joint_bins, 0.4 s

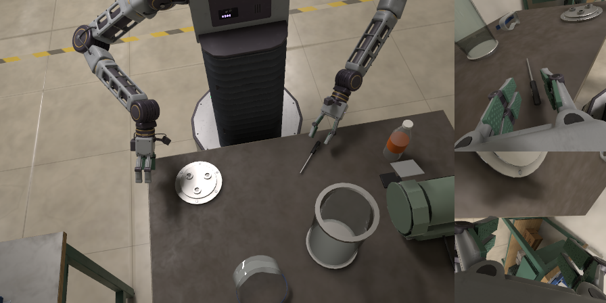R joints -15 60 -5 125 -160 65 -47, 528 -421 131, 63 -21 -75, 76 1 64, 112. L joints -13 74 -33 123 -165 7 35, 446 228 59, 63 -56 -54, -66 -75 1, 50. Torso joints 249. Camera 1191 -125 1294, -52 0 -86, 14 99 -9

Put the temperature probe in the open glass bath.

128 128 128 128 128 128 128 255 104 109 147 119 128 118 108 99 128
